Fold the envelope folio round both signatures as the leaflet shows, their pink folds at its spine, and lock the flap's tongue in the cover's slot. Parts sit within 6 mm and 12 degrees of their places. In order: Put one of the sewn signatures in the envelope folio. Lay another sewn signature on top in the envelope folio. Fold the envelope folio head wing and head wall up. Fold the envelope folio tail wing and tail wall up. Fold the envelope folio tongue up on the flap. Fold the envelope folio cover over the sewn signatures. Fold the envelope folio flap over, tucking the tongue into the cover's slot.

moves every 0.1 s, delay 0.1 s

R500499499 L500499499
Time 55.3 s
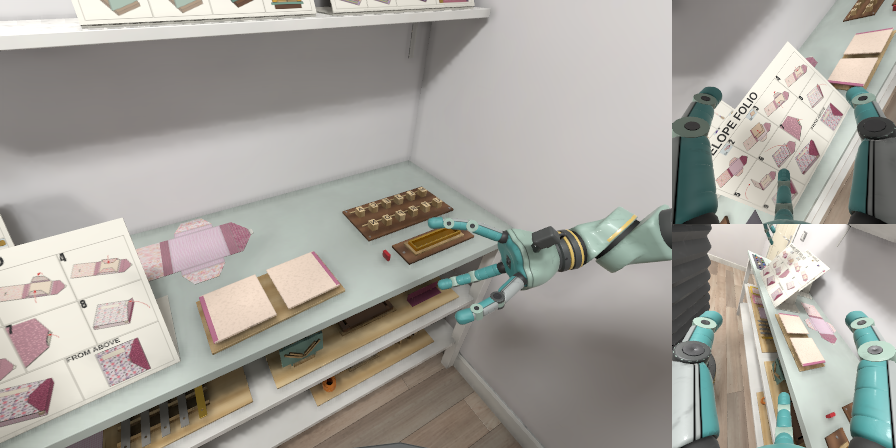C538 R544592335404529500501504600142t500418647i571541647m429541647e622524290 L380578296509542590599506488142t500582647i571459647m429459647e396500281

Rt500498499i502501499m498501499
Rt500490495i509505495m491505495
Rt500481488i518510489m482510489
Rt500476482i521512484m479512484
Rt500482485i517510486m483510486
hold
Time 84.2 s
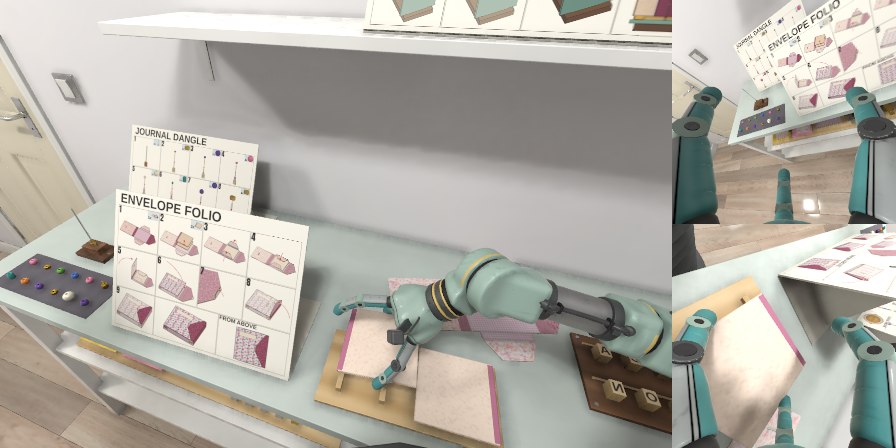C538 R515626332435574517487467593142t500414644i558534649m427544645e617590294 L380578296509542590599505488142t500582647i571459647m429459647e397500281

R543499520500496502500t501505502i501501500m505494503
R543499520500496502500t501506503i499500501m507493504
R543499520501496502500t501508503i496498501m509492505
R542500519501496501500t501509503i495497501m510491505
R541501519500497501500t501510504i495497501m511490505
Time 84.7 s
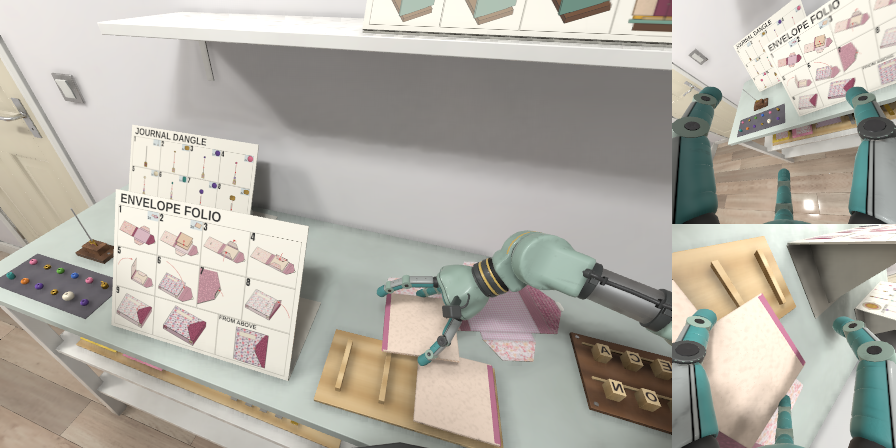C538 R537626343432572513481466592142t500414644i559534649m427544645e626583286 L380578296509542590599506488142t500582647i571459647m429459647e397500281

R541502518500497501500t501508503i498498500m509489504
R540503518500497501500t501507503i501500500m507490504
R539504518501497501500t501506502i503502499m505491503
R538505518500497501500t501506502i504502499m504492503
R538505517500497501500t501506502
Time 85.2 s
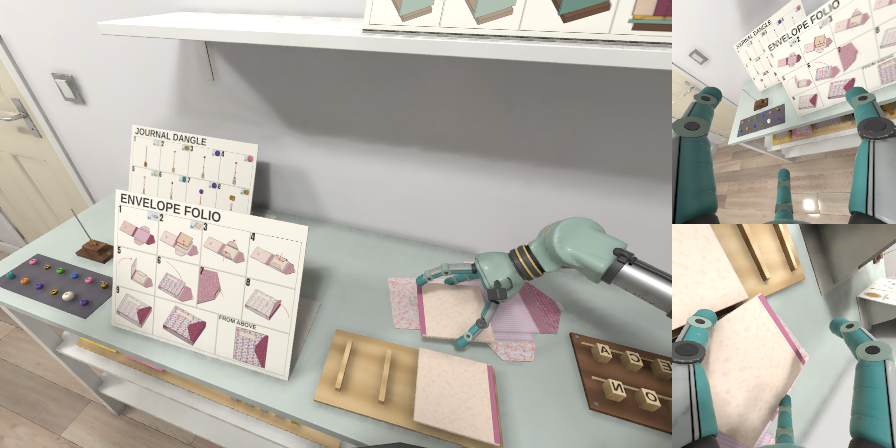C538 R556628352430570510477465591142t500413644i557533649m428544645e628582283 L380578296509542590599506488142t500582647i571459647m429459647e397500281

R537505517500497501500t501505503i502501500m504493503
R537506518501497501500t501505502i502501500m504494503
R537506518501497500500t501504502i502502500
R537505518500497500500t501507502i498499500m507493503
R537505518500497500500m509492504
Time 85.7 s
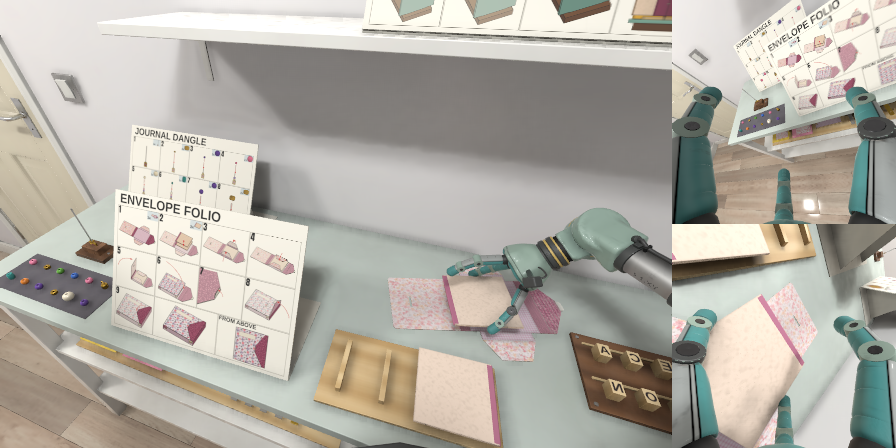C538 R575631361428569506473464590142t500413644i561535648m426543645e625583287 L380578296509542590599506488142t500582647i571459647m429459647e397500281

R535505517500498501500t501507503i497498501
R523503510t501507503
Ri501500500m506492503
Rt501507503i500500499m506491504
R500498498500500499500t501508503i498499500m508490504
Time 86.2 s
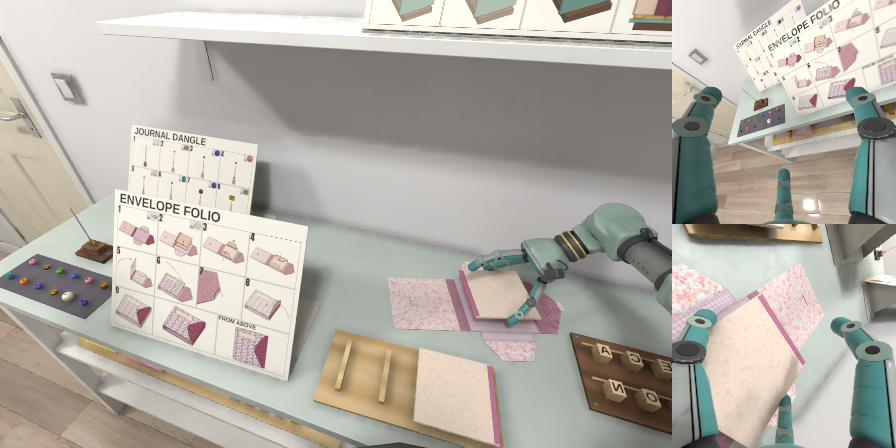C538 R586633366427568504471464589142t500414645i558533649m427544645e619583294 L380578296509542590599506488142t500582647i571459647m429459647e396500281

Rt501508503
Rt501508502
R500504499501500502500t501506502i501501500m506491503
R502513499502500506500t501506502m505492503
R503518498501500507500t501505503i503502500m504493503e483518509
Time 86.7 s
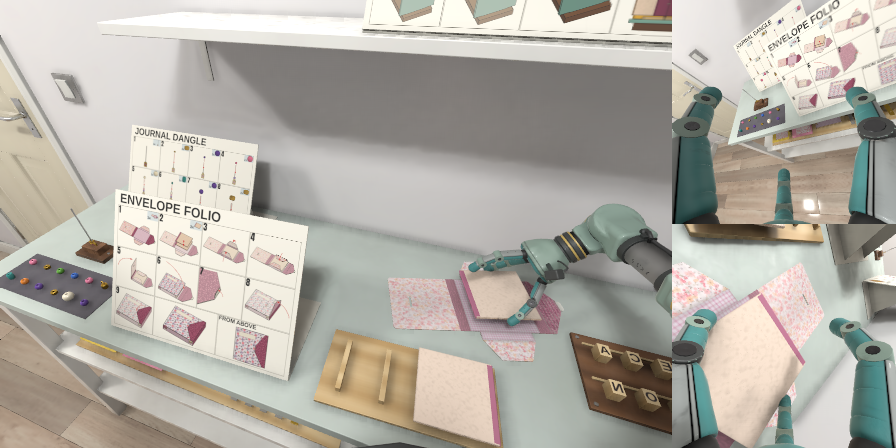C538 R587634366426567504472463589142t500414644i557533649m428543645e619584295 L380578296509542590599506488142t500582647i571459647m429459647e397500281

R501517498t501505502i503502499e484517509
R499511498t500503501i501500499m502497501
R499505498t500500499i498499500m501500500
R499500498501500500500t500499500i499500501m500501499
Rt500497499i502501501m498501499
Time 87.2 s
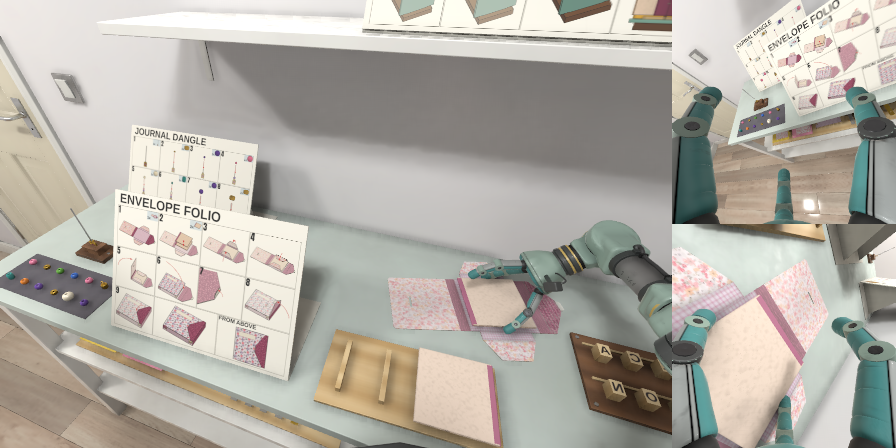C538 R587640366422563504474461588142t500413644i558534648m426544644e614589297 L380578296509542590599506488142t500582647i571459647m429459647e397500281

Rt500496498i503502501m497501498
Rt500492495i512507497m493503495
Rt500484489i522512489m486507490
Rt500481486i522512487m488506491
Rt500485488i516509490m494503495
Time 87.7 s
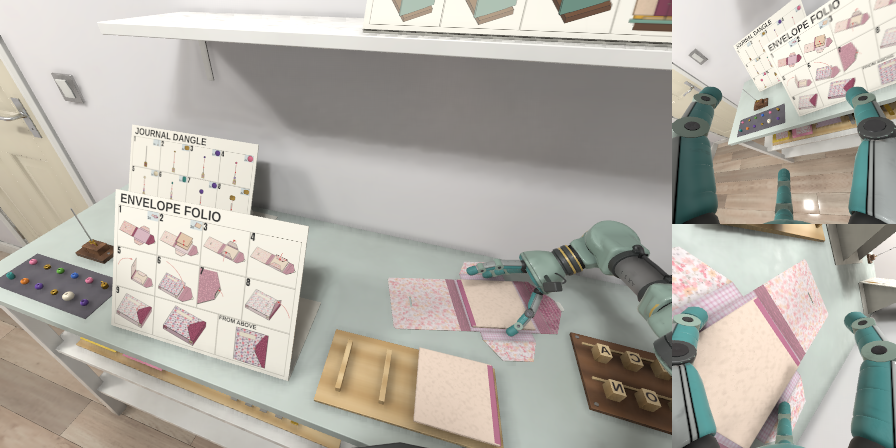C538 R587640366422563505474461588142t500404638i574543644m416549638e615589297 L380578296509542590599506488142t500582647i571459647m429459647e397500281

Rt500492492i508505494
R500498499t500500499
Rt500500499m497501498
Rt500505504i495497503m501498502
Rt500508506i490494506m507495505
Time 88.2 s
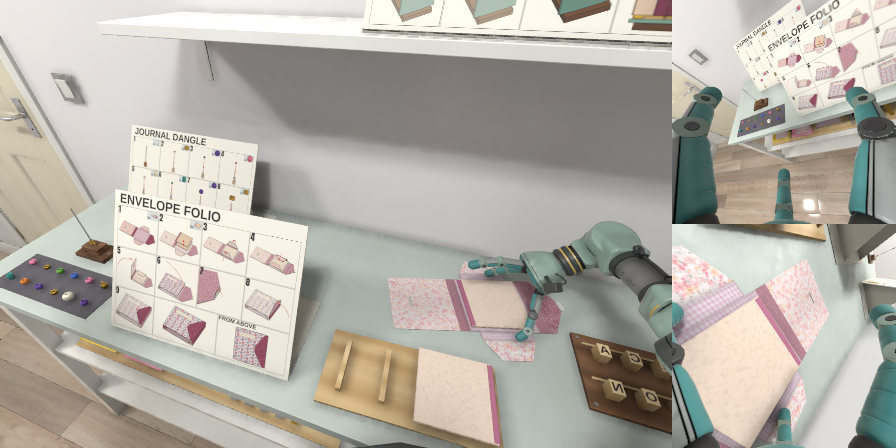C538 R587640366422563505474461588142t500394629i585549636m412551634e614589296 L380578296509542590599506488142t500582647i571459647m429459647e396500281

Rt500511507i486492507m512493507
Rt500510507m513493507
R499493498i495497503m508495504
R499483499t500497500i513507493m492504495e501498500
R500473499e504496499
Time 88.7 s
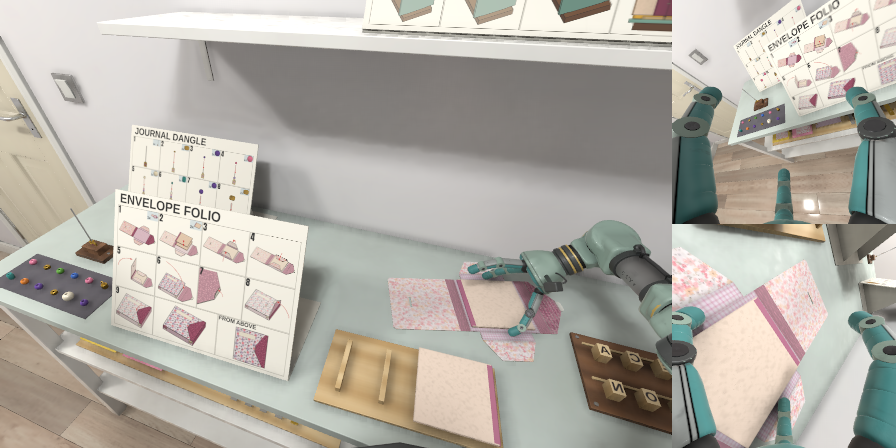C538 R587640366422563505474461588142t500406638i572541643m425544642e615589296 L380578296509542590599506488142t500582647i571459647m429459647e397500281

R500469498
R500475498
R499485498
hold
hold
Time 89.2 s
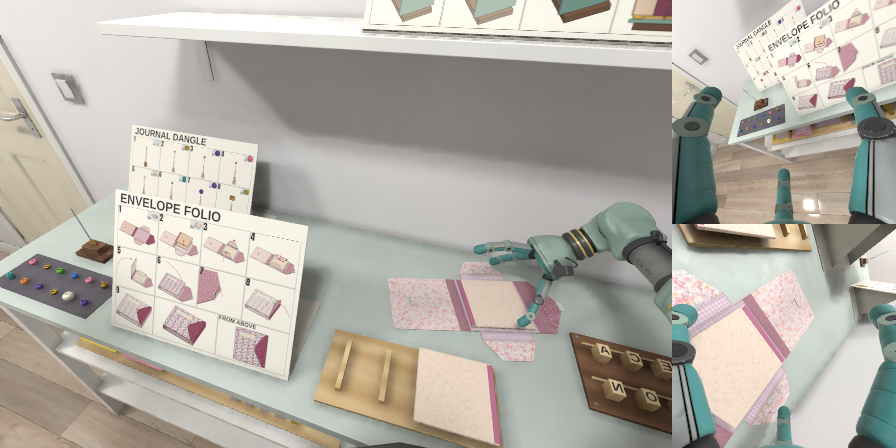C538 R587629366422563505474461588142t500401636i585549636m415549636e618587294 L380578296509542590599506488142t500582647i571459647m429459647e397500281

hold
hold
hold
R499497498
hold
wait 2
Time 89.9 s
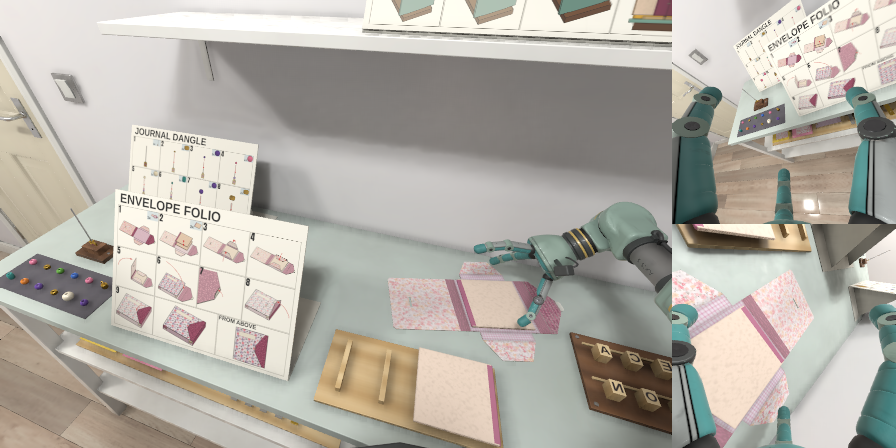C538 R587629366422563505474461588142t500401636i585549636m415549636e618586294 L380578296509542590599506488142t500582647i571459647m429459647e397500281

R487495480502487497500t500501500
R475490462504475494500t500502501i499500501m501500501
R468487449505468493500
R467488447505467492500i500501500m500501500
R467490447505466492500t500504502i496498502m504498502
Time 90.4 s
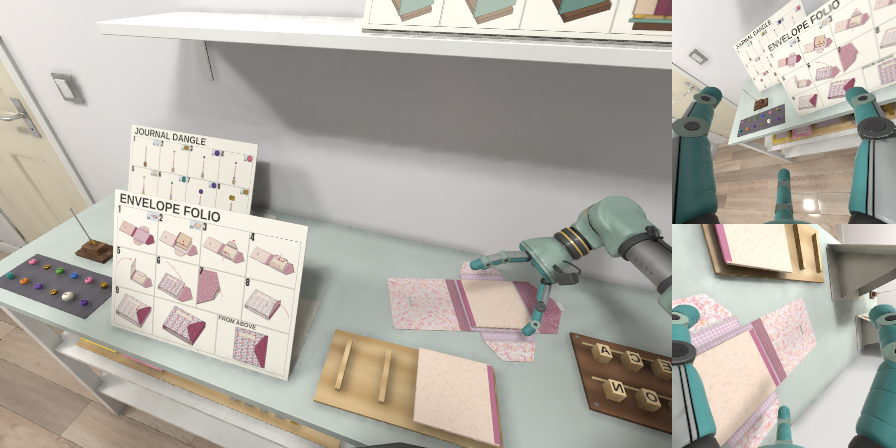C538 R580626355427568489450460577142t500402636i585549636m415549636e621586290 L380578296509542590599506488142t500582647i571459647m429459647e396500281

R466493447505465492500t500500501i499499501m501499501
R466498447505465493500
R466503447505466493500t500499499
R467507447505466493500t500500499
R467510447505466492500
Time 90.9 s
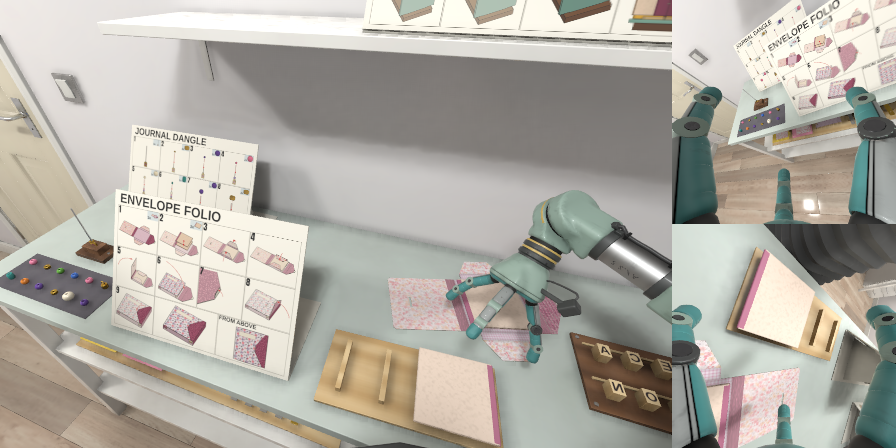C538 R564625329452578461413464534142t500403637i584548637m416548637e623584289 L380578296509542590599506488142t500582647i571459647m429459647e397500281

R467511448505466492500
R468511451505469493500
R479506467503480496500
R491502485501491498500
hold
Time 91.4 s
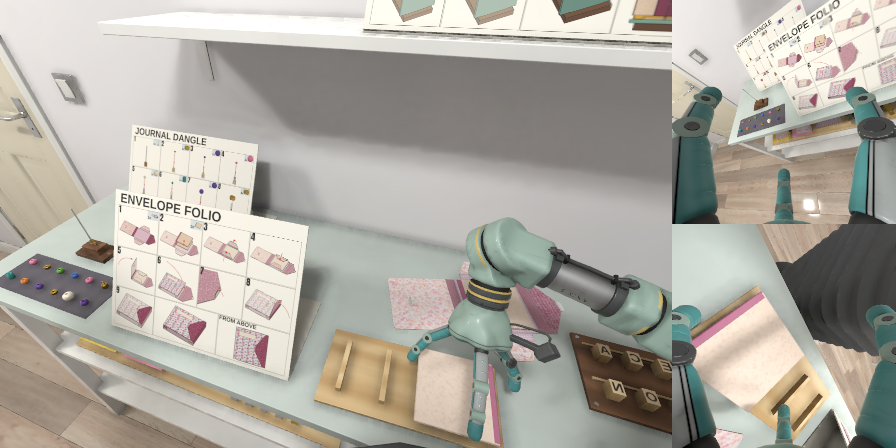C538 R551631307485586451405474485142t500403637i584548637m416548637e617588295 L380578296509542590599505488142t500582647i571459647m429459647e397500281

R501499499
hold
hold
hold
R500500499
hold
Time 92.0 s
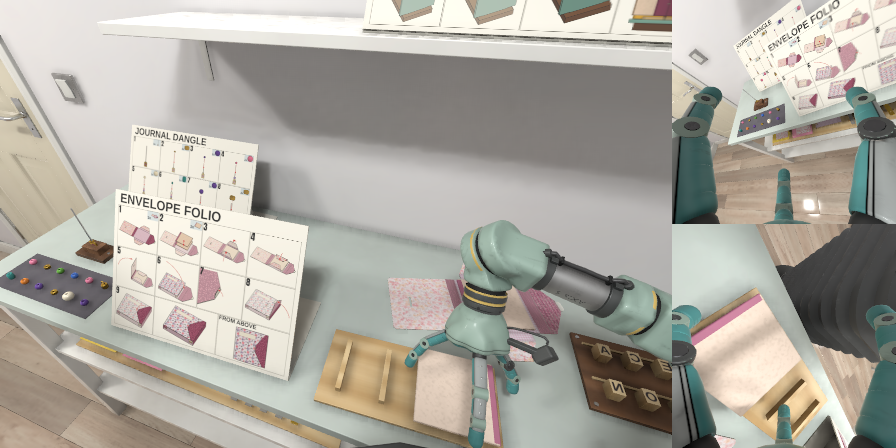C538 R551631306486586451405475483142t500403637i584548637m416548637e617588296 L380578296509542590599506488142t500582647i571459647m429459647e397500281

hold
hold
R500507498
R500515497e497515495
R500521496
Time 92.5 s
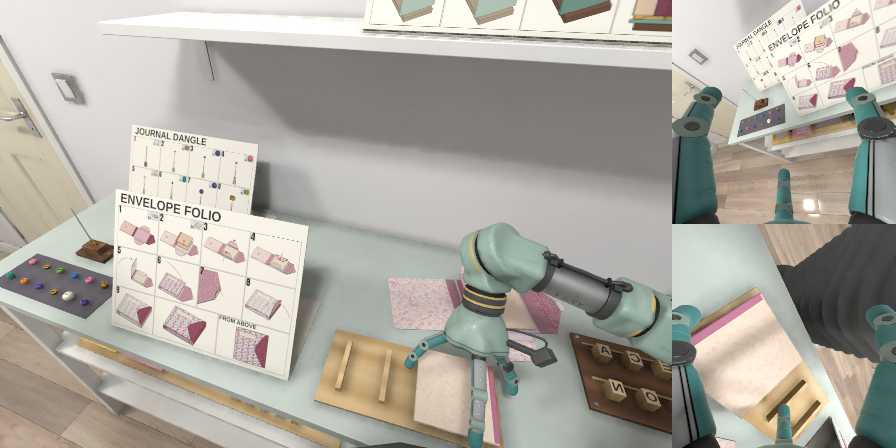C538 R551633306486586451405475483142t500403637i584548637m416548637e617588295 L380578296509542590599506488142t500582647i571459647m429459647e397500281

R501520496
R501513498
hold
R500500499
Rt500503503i496498503m503498503
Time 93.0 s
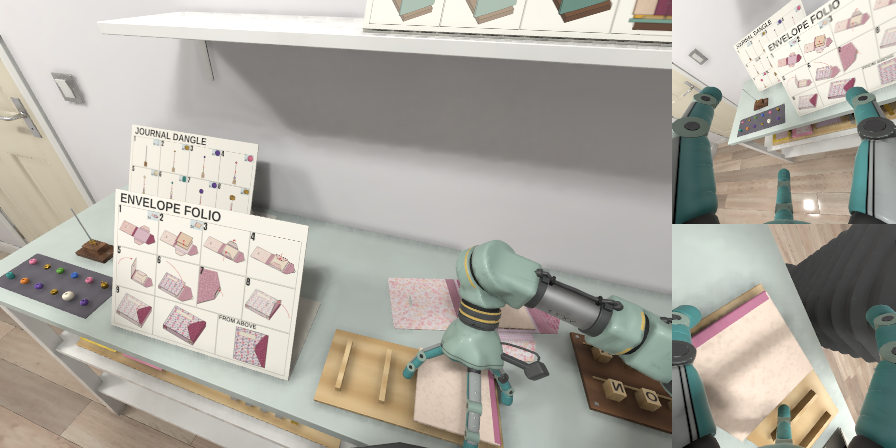C538 R551639305486586451405475483142t500403637i584548637m416548637e615594293 L380578296509542590599506488142t500582647i571459647m429459647e397500281

Rt500511508i490494508m510494508
Rt500511508i490494508m510494508
Rt500512507i490494507m511494507
Rt500504502i498499501m502499501
Rt500502500i494497502m506496503
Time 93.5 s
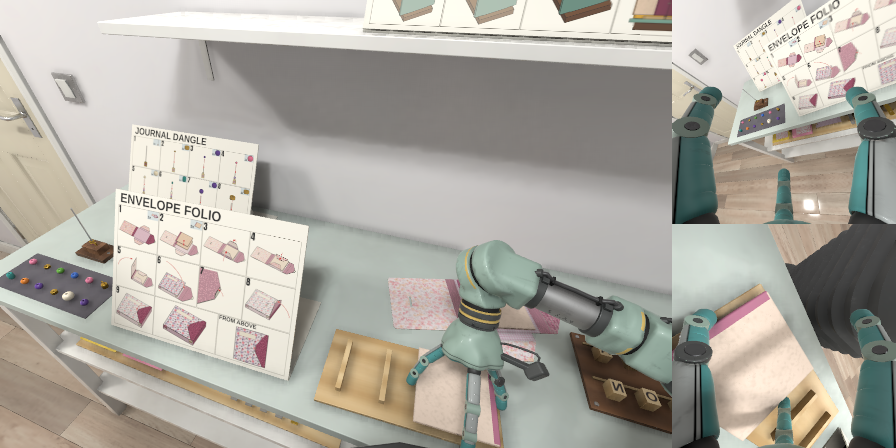C538 R551639305486586451405475483142t500414645i573542645m425544644e616594293 L380578296509542590599506488142t500582647i571459647m429459647e397500281

Rt500506501i490494503m512491505
Rt500509502i486492504m516489506
Rt500510503m513490505
Rt500516506i489494504m514486506
Rm512485506
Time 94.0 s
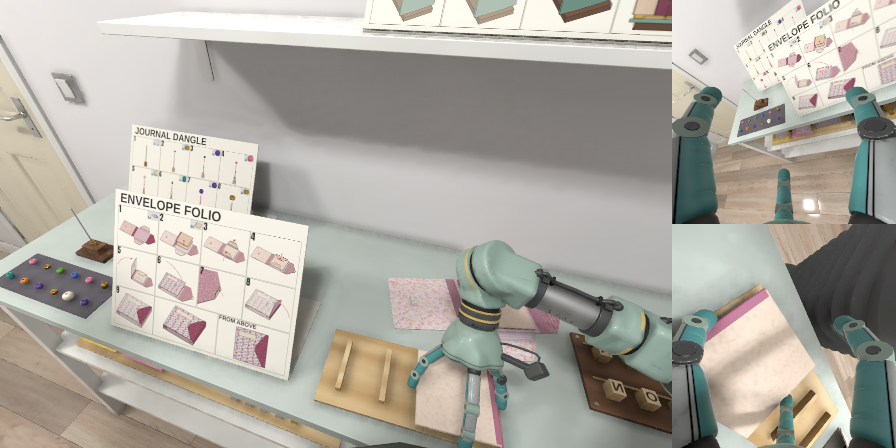C538 R551639305486586451405475483142t500414644i560534649m431545646e616594293 L380578296509542590599506488142t500582647i571459647m429459647e397500281

Rt500513505i497498502m509485505
Rt501510504i502501500m507485505
Rt501513504i499500500m511483505
R500498499t501514505i498499501m512483506
R500496499t501514505m513483506
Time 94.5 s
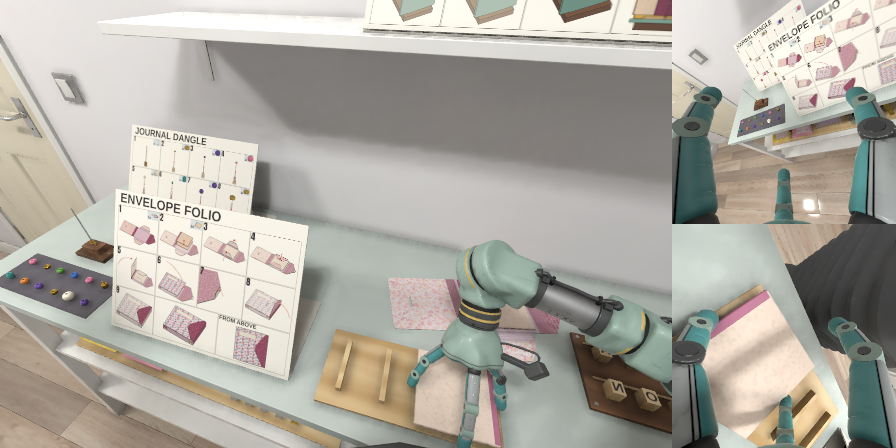C538 R551639305486586451405475483139t500415645i556532651m429544646e616594293 L380578296509542590599505488142t500582647i571459647m429459647e397500281

R500492499t501514505
R501489499
R501487499
R500484499
R500486499
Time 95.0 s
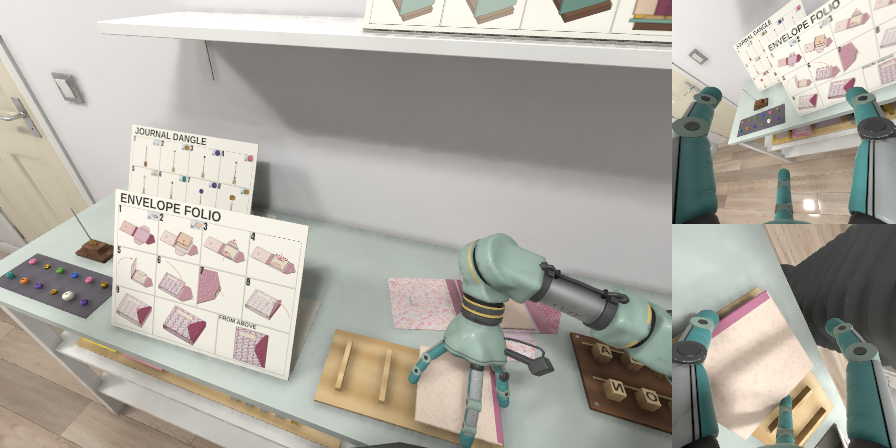C538 R551635305486586451405475483138t500415645i554531652m428544645e616592293 L380578296509542590599506488142t500582647i571459647m429459647e397500281

Rt501514505m512482506
R500497499t501514505
Rt501514504
Rt501514504m513482506
R501498500500502500500t501514504
R502495506500510501500t502514504
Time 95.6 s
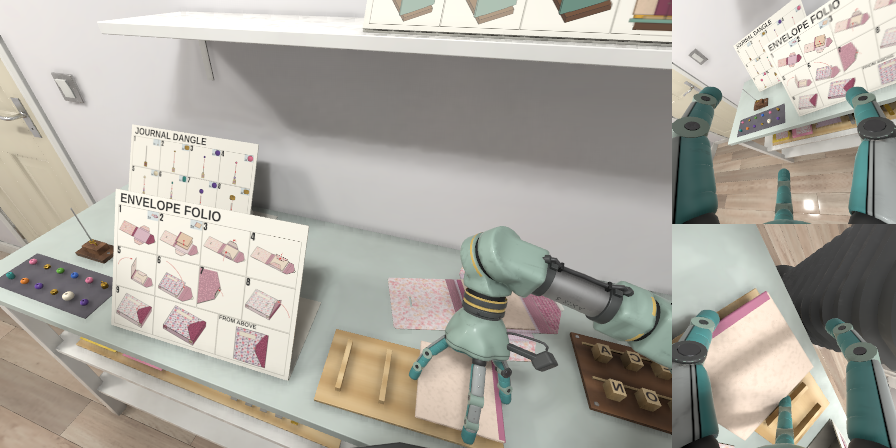C538 R551633305486586451405475483138t500416645i554531652m427544645e617589294 L380578296509542590599506488142t500582647i571459647m429459647e397500281

R504491513500519501500t502514504
R506489517499525500500t502514504
R507489518499527500500t502513505m512482506e511496488
R508490519500528501500t502513504i500500499
R509492519500528501500t502513504i501500499m511483505
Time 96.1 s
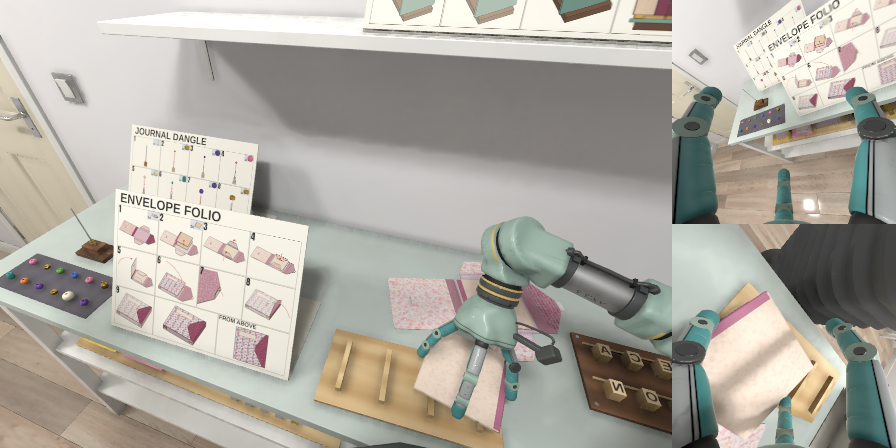C538 R552629311472585456404474512138t500416645i554531652m427544645e621587291 L380578296509542590599506488142t500582647i571459647m429459647e397500281

R510494520500527500500t502514505i500500499m513482506
R510495521500527500500t502514504
R511495522500527500500t502513504i501501500m512483506
R512496522500527500500t502513504m512484506
R512497522500527500500t502512504i502501500m511484506
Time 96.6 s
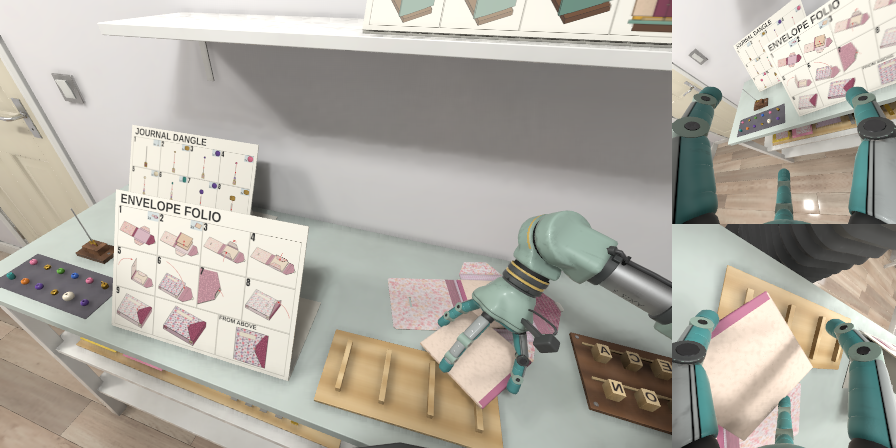C538 R556627322455585473420474553139t500415645i554531652m427543645e627585283 L380578296509542590599506488142t500582647i571459647m429459647e397500281

R513498522501527500500t502511504i502501500m511485506
R513498522501528500500t502511504i503501500m511486506
R513498522501527500500t502511503m511487505e506500489
R513499522500527501500t502512504i499500500m512485506
R514500521500527501500t502513504i497498500m514484506
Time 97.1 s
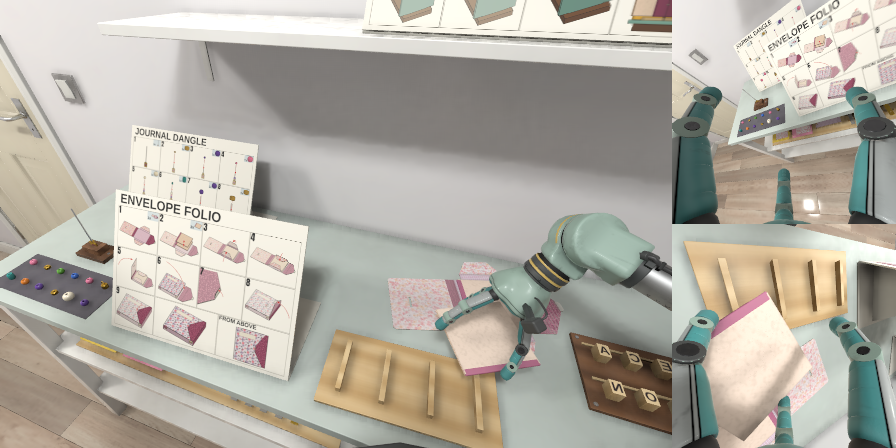C538 R562626334447585496451474583142t500415645i558533652m426543645e631583277 L380578296509542590599506488142t500582647i571459647m429459647e396500281

R514500521500527500500t502513504
R514500521501527499500t502513504i499499500
R514501521501527500500t502512504i501501500m512485505
R515502521501528500500t502512504i502502500m511486505
R516503520500528500500t502511504i503502500m510486505
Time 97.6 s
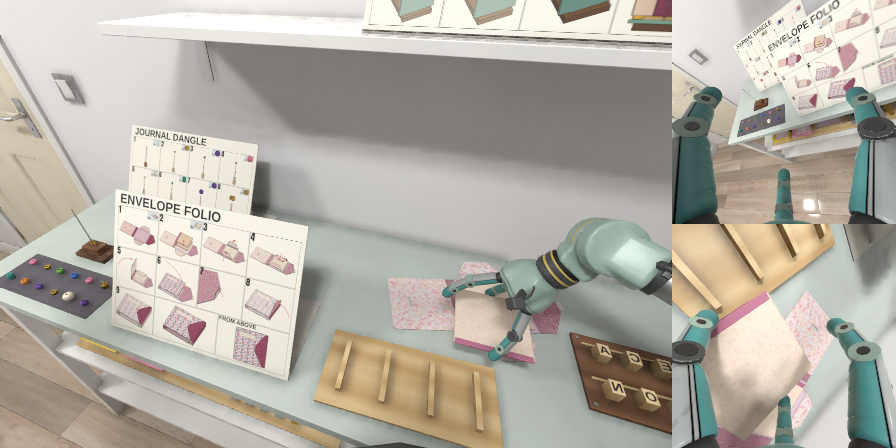C538 R569627345451585519492474596140t500415645i555531652m426543645e633582273 L380578296509542590599506488142t500582647i571459647m429459647e397500281

R516503520500527500500t502512504i501501499m511486505
R516504520500527500500t502513504i498499500m513484506
R516504520501527500500t502514505i496498501m514483507
R516504520501527500500t502514505m514484506
R516504520500527499500t502513504i499499500m513484506
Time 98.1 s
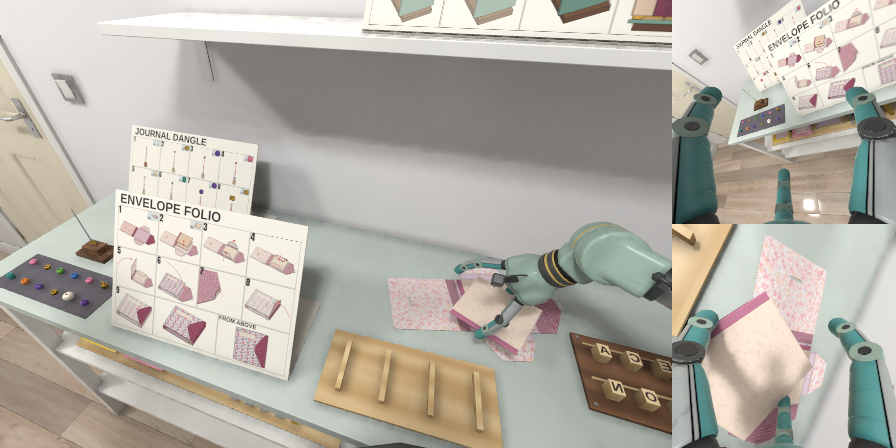C538 R577630356464585539536474590140t500415645i555532651m426543645e634582272 L380578296509542590599506488142t500582647i571459647m429459647e397500282

R516504520500528499500t502513504
R516504520500528500500t502514505m514483506
R516505520501527500500t502514505m513484506
R516504521501527500500t502513504
R516504521500527500500t502513504i501501500m512485505
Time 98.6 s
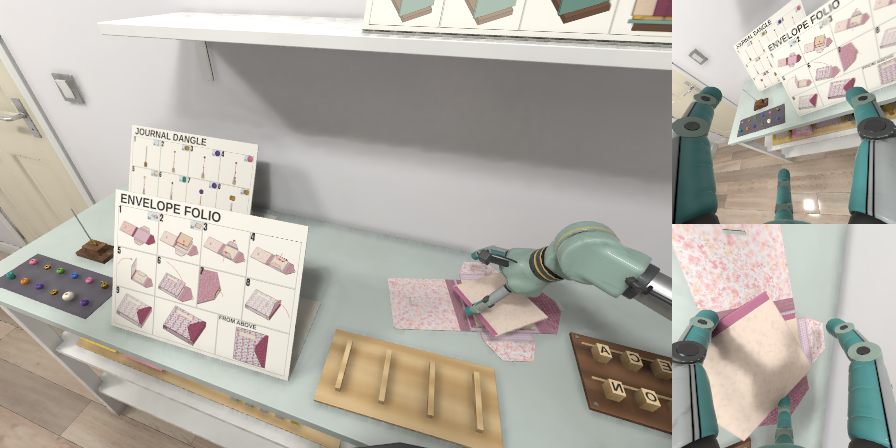C538 R586632367485585551571474565139t500415645i554531652m426543645e631585276 L380578296509542590599506488142t500582647i571459647m429459647e397500281

R515504520500526500500t502513504
R510502513500518500500t502513504m511485505
Rt502513504m512484506
Rt502514504i499499500m514483506
Rt502514504i498499500
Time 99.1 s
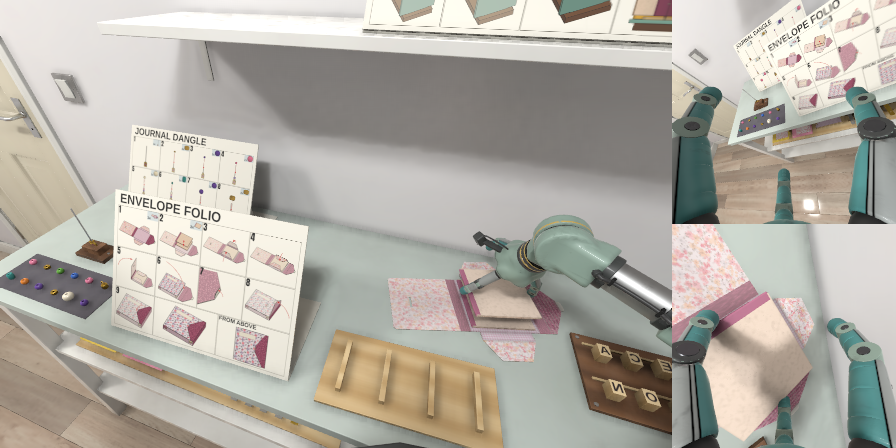C538 R592635375502585553589474538140t500416645i555532652m426543645e626589282 L380578296509542590599506488142t500582647i571459647m429459647e397500281

Rt502514505
R500505499t502513504i500500501
R500515499499498500500t502512504i502501500m513484506
R500520498t502513504i501500500
R500518498t502514504i499499500m514483506
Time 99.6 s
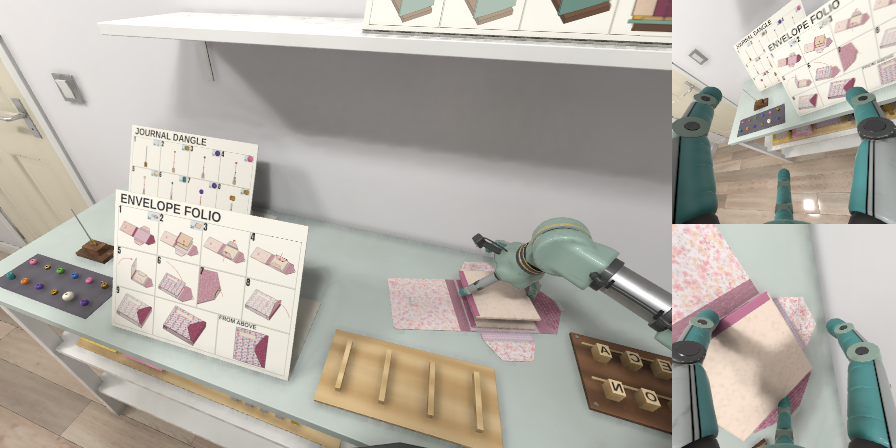C538 R592637375502585553589474538139t500415645i555532652m426543645e626590282 L380578296509542590599506488142t500582647i571459647m429459647e397500281

R500511499t501507503m507492504
R499505499t500499500i500501500m500500501
Rt500498500i502501500m499501499
Rt500498499i504502500m498501498
R500498499t500497498i505503499m497501497
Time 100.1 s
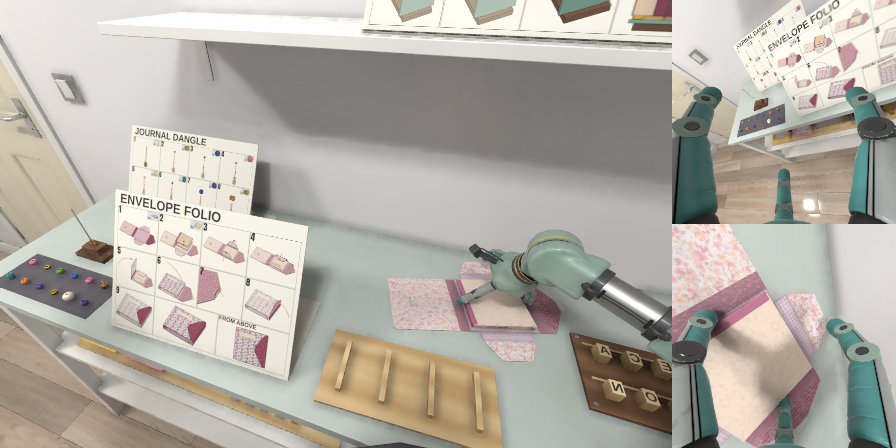C538 R592643374501585552588474539142t500413645i555532652m425545644e625592281 L380578296509542590599506488142t500582647i571459647m429459647e397500281

Rt500493495i512507495m493503495
Rt500487490i523513487m487507490
Rt500489492i523513487m491504493
Ri518510489m496502496
Rt500499499
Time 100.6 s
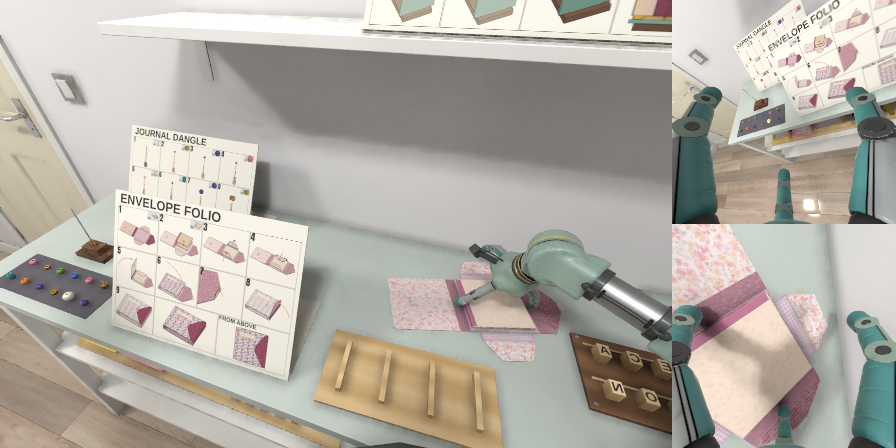C538 R592643374501585552588474540142t500403637i571541645m416549637e625592281 L380578296509542590599506488142t500582647i571459647m429459647e397500281

Ri505503496
Rt500502501
hold
hold
R500493499
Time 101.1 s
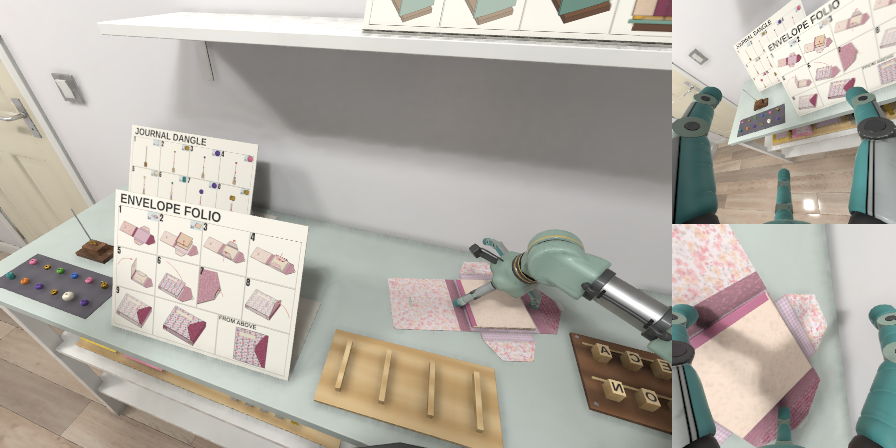C538 R592643374501585552588474539142t500401635i585549636m415549635e625592281 L380578296509542590599506488142t500582647i571459647m429459647e397500281

R500482499
R500473499
R500470499
R500475499
R500485499
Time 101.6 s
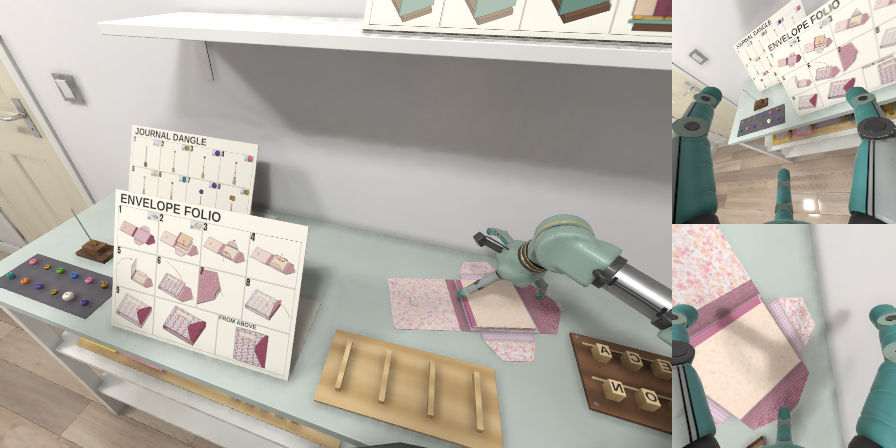C538 R593633374501585552588474539142t500401636i585549636m415549635e626589282 L380578296509542590599506488142t500582647i571459647m429459647e397500281

hold
hold
hold
Rt500506504i497499503m503498503
Rt500533517i483491512m519489513
Rt500566521i454477521m547472520
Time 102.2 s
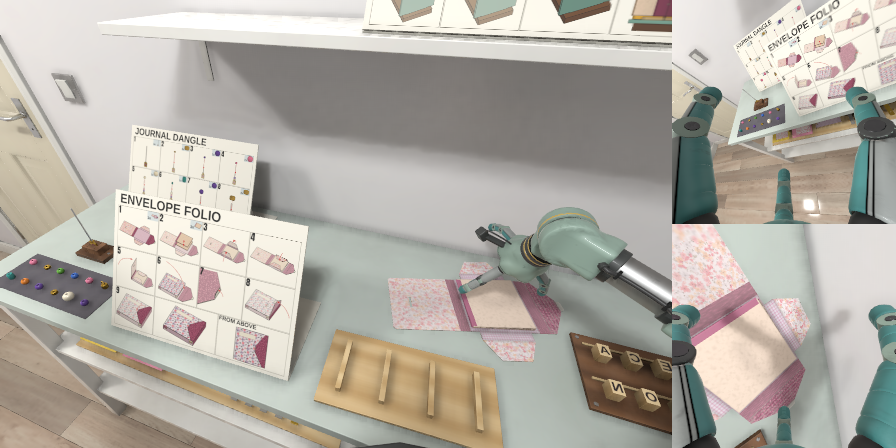C538 R592631374501585552588474539142t500405638i584549637m416549637e626587282 L380578296509542590599506488142t500582647i571459647m429459647e397500281

Rt500591508i439469517m561464517
Rt500598480i443471508m552469508
Ri467483501m532481501
Rt500533482m514492499
Rt500506496i495497499m506497499
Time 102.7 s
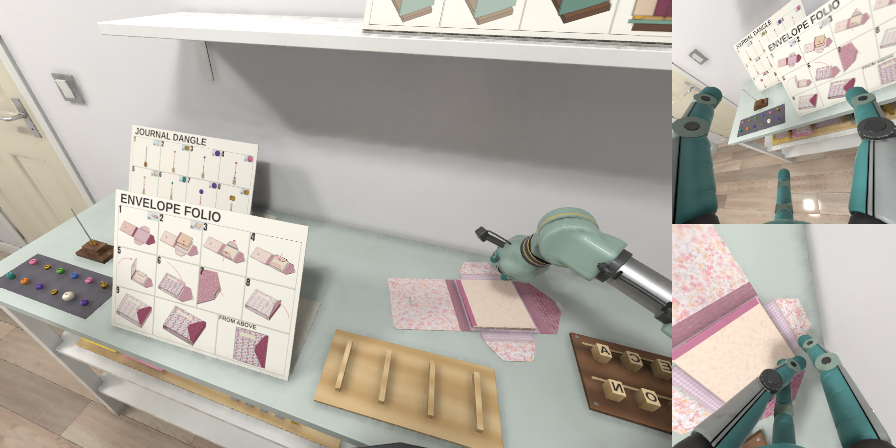C538 R592631374501585552588475539032t500526636i519516656m480511656e626587282 L380578296509542590599506488142t500582647i571459647m429459647e397500281

Rt500494504i494495493m511494491
Rt500484509i495493476m506497476
Rt500478510i501496459m499501459
Rt500482507i506500464m492505465
hold
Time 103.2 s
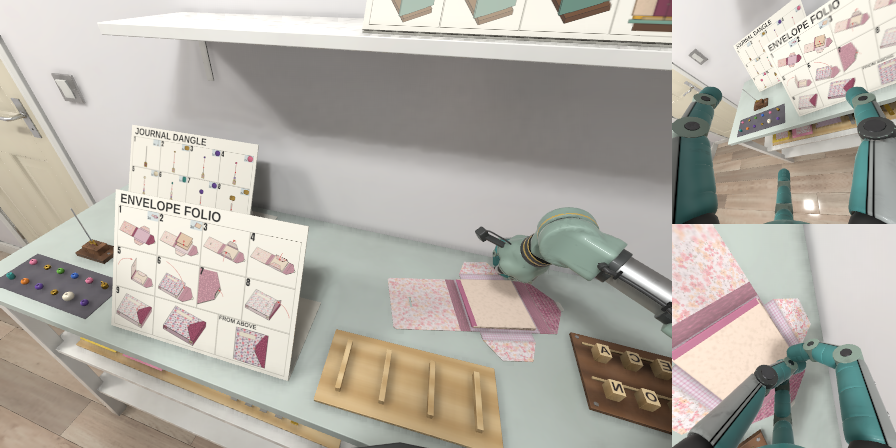C538 R592631374501585552588474539015t500518639i514506628m487504628e626587283 L380578296509542590599506488142t500582647i571459647m429459647e397500281

Ri501503488m498504488
Rt500493502i502502495m498502495
Rt500495501m499501497
R503499497501493498500
R510500494503482493500
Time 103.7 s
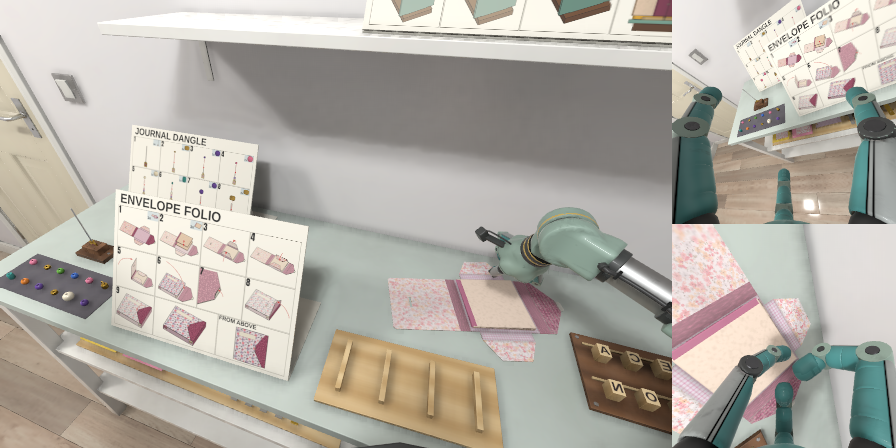C538 R592631374501585552588474539009t500501646i516509609m484509609e626587283 L380578296509542590599506488142t500582647i571459647m429459647e397500281

R516501492505472489500
R518502491506468488500
R518502491506467488500
R518502491506467488500
R518501491506467488500
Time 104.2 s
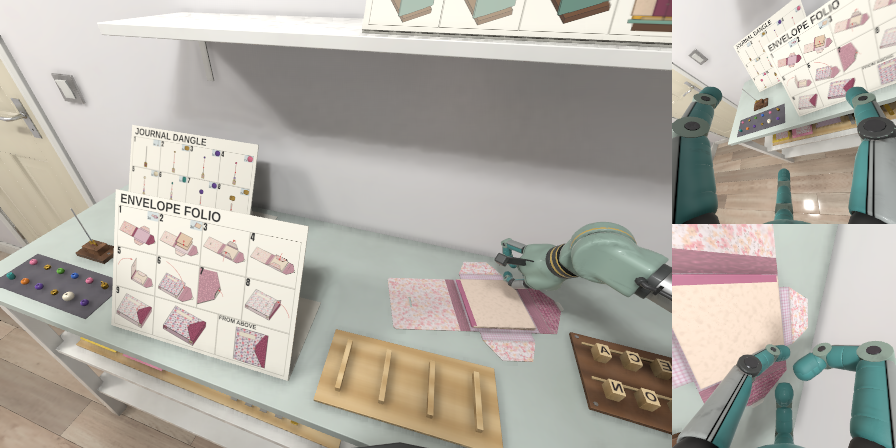C538 R599633371490582557555457571010t500500646i517510609m484510609e632583274 L380578296509542590599506488142t500582647i571459647m429459647e396500281

R518501492506467488500
R518501492506466487500
R518501492506466487500
R518501491506466487500
R517501492507467488500
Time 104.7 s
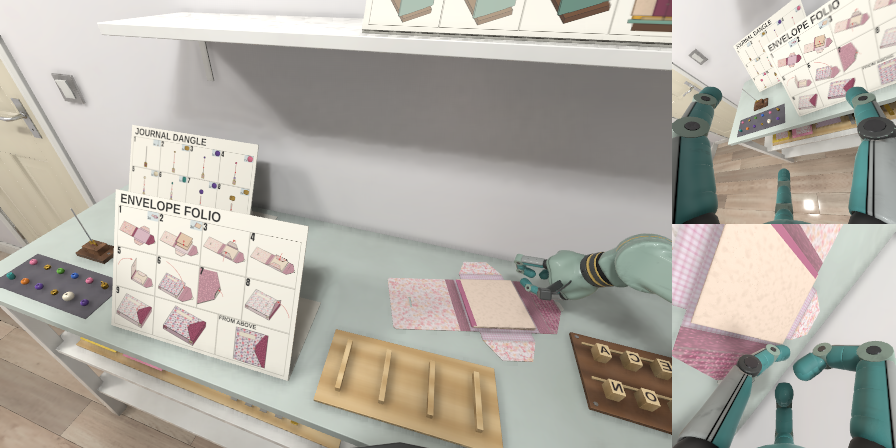C538 R608634368476580555501444583010t500500646i517510609m484510609e637578267 L380578296509542590599506488142t500582647i571459647m429459647e396500282

R517501492506467488500
R517501492506466487500
R513501493505473490500
R507500496503485494500
hold
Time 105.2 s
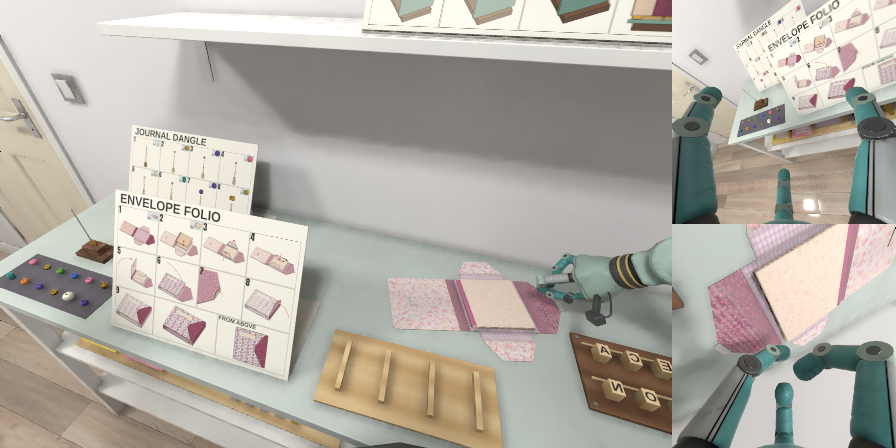C538 R615635364464581547453441566010t500500646i517510609m484510609e637578266 L379578296509542590599506488142t500582647i571459647m429459647e396500282

hold
hold
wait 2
Lt500494503i497501502m503502502
Lt500466510i483508507m516509507
Lt500434508i463518510m536521510
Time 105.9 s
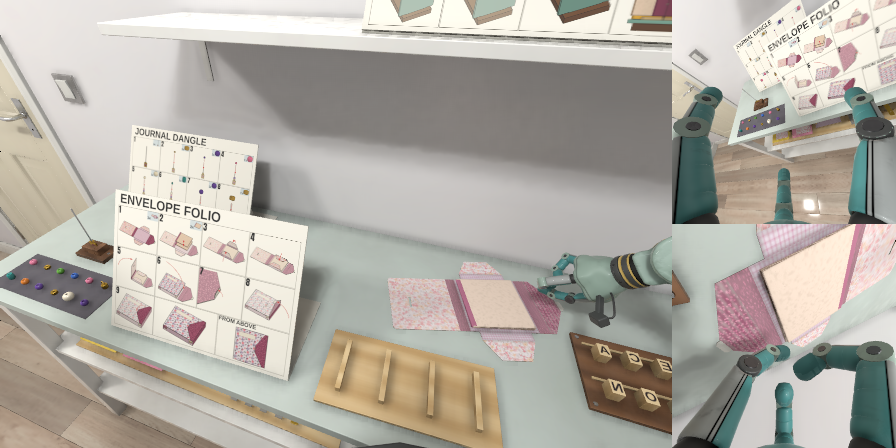C538 R615635364465581547451441565010t500500646i517510609m484510609e637578267 L379578296509542590599506488142t500578648i570459647m430460647e396500282

Lt500411492i453523508m545527508
Lt500417474i457522503m541525503
Lt500448475i473514499m526515499
hold
Lt500496496i494503498
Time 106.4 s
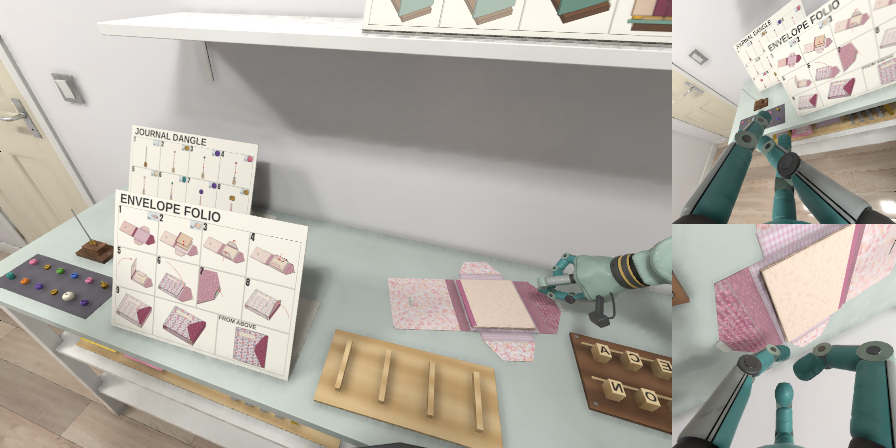C538 R615635364465581547451441565010t500500646i517510609m484510609e637578267 L380578296509542590599506488033t500470634i517486656m481490656e396500282

Lt500505503i493505492m507504492
Lt500520512i497505476m509505476
Lt500529515i500504460m502501460
Lt500525512i509498462m493495461
Lt500520509m492493474
